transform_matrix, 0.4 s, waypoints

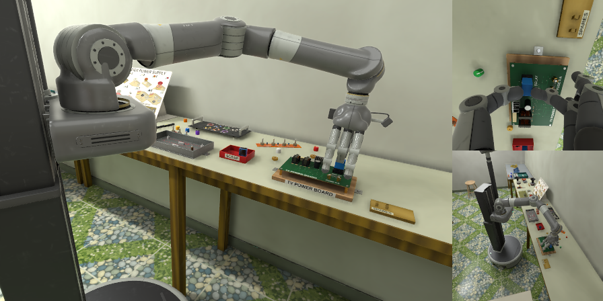R 700 -208 883, -2 1 -100, -89 -46 1, 13, tips 0 -20 159, 30 94 177, 0 16 161, -30 94 177. Camera -12 -619 1171, 52 78 -36, 84 -54 5
matrix: 0.461 -0.887 -0.018 0.700 -0.887 -0.461 0.012 -0.208 -0.019 0.011 -1.000 0.883; gripper: 0.013; thumb: 0.000 -0.020 0.159; index: 0.030 0.094 0.177; middle: 0.000 0.016 0.161; ring: -0.030 0.094 0.177

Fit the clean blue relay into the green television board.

matrix: 0.461 -0.887 -0.018 0.700 -0.887 -0.461 0.012 -0.208 -0.019 0.011 -1.000 0.885; gripper: 0.017; thumb: 0.000 -0.023 0.159; index: 0.030 0.095 0.177; middle: 0.000 0.018 0.161
